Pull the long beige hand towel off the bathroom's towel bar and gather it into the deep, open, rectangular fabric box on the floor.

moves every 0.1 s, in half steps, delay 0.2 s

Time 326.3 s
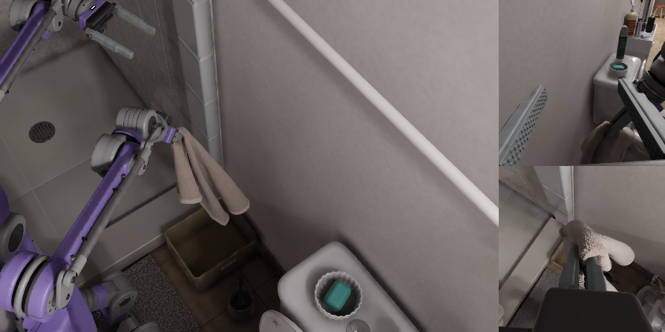C560 R460801445521587544590500457005e421716321 L445740469586521453454491411080e370717397

R498586548500492500500
R498578543
R499568537499494502500
R498554530
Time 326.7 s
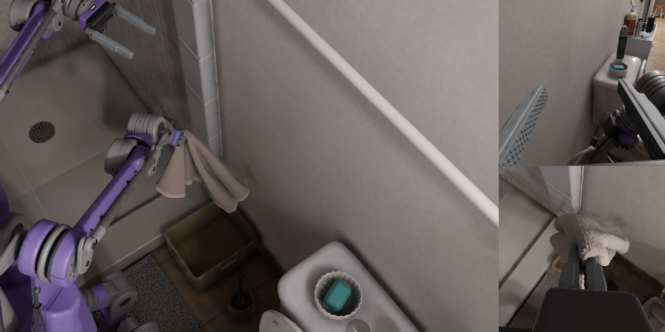C560 R459820455519587545592500461005e425722337 L445740469586521453454491411080e370717397

R499540522500496500500
R499524513
R499512506
hold
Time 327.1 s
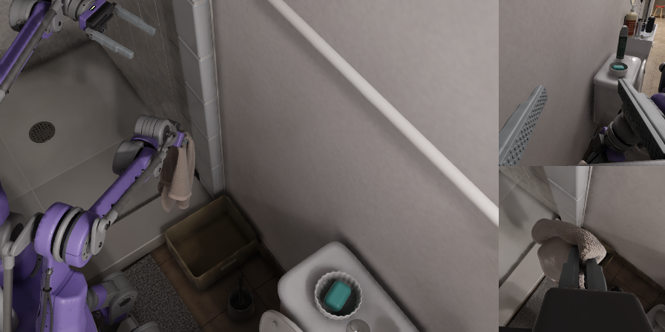C560 R459829460518587545593500463005e427725344 L445740469586520453454491412080e370717397

R500500500
hold
hold
hold
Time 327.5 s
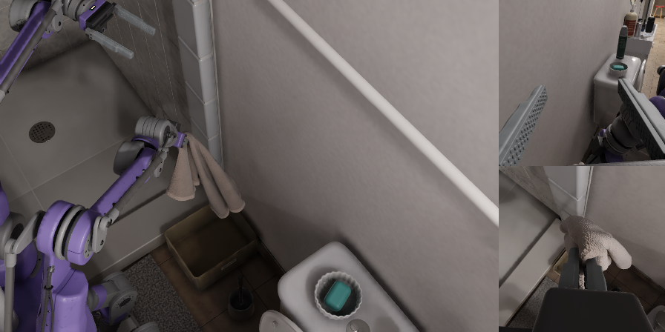C560 R459830460518587545593501463005e427726345 L445740469586520453454491412080e370717397

R500502500 L500502500
R500508500e500510500 L500510500e500510500
R498518499e499520497 L500520500e500520500
R498528499e499532497 L498528499e498532499
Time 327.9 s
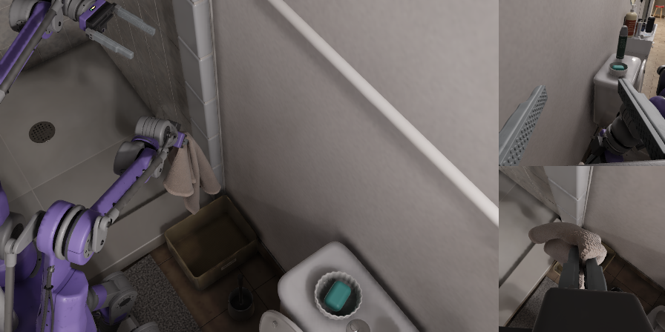C560 R459831460517587545593501463005e427727345 L445741469586520453454491412080e370718397

R498536499e499538497 L498536499e500538500
R500544500e500544500 L500544500e500542500
R502552501e503546503 L502552501e501542503
R502550501e503544503 L502550501e502542501
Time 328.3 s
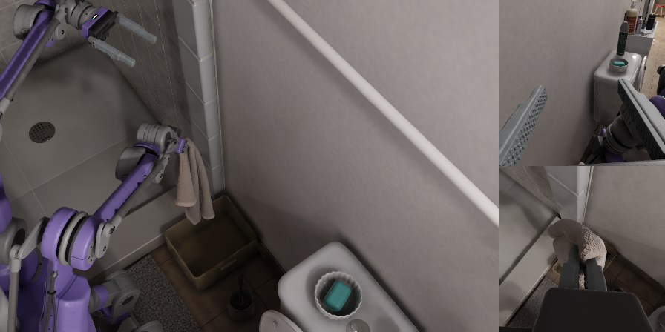C560 R459838460517587545593501463005e427733345 L444748469586520453454491412080e369723397

R500542500e502542501 L500544500e502540501
R500542500e502542501 L500544500e502540501
R500540500e502542501 L500540500e502540501
R500540500e503542499 L502540501e503542499
